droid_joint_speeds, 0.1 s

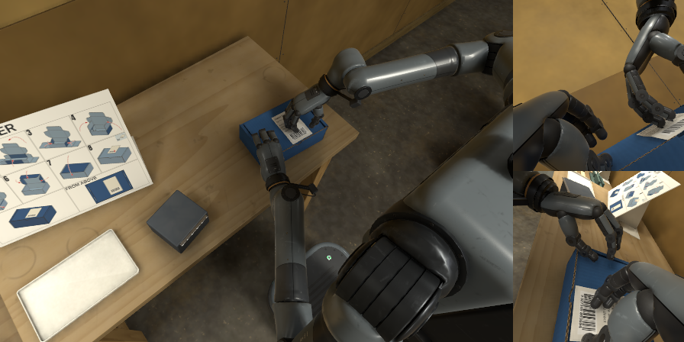R joints 37 64 -62 120 65 -46 1, 470 -102 900, -9 -2 -100, 48 88 -6, 40, tips 17 23 123, 26 71 125, 6 87 128, -15 71 121. L joints -12 27 -37 117 106 17 -84, 490 23 897, 71 -38 -59, -59 13 -80, 19, tips 18 -33 122, 25 -68 125, 6 -68 125, -15 -69 121. Torso joints 731. Base. Camera 130 406 1694, 34 -33 -88, -62 -78 5

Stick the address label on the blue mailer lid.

[-0.07, 0.17, 0.04, 0.07, 0.12, 0.07, -0.12, 0.62, 0.000, 0.000, 0.000, 0.000, 0.000, 0.000, 0.000, -0.027, 0.000, 0.000, 0.000, 0.000, 0.02, 0.00, 0.00, -0.02, 0.02, 0.00, -0.01, 0.67, -0.007, 0.017, 0.002, 0.000, 0.000, 0.000, 0.000, 0.000, 0.000, 0.000, 0.000, 0.000, 0.000, 0.000, 0.000, 0.00]
